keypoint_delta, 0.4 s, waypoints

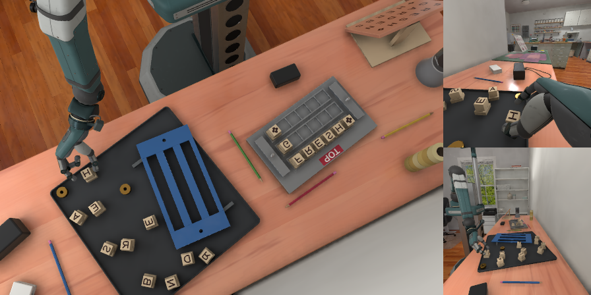R -385 1049 194, 26 74 -62, -90 -4 -42, 30, tips 15 15 125, 15 77 126, 6 44 74. Base. Camera 1849, 0 97 24, 100 0 0

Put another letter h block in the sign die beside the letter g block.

R510464452474552609489550573t500500500i500501500m500500500 B500500500
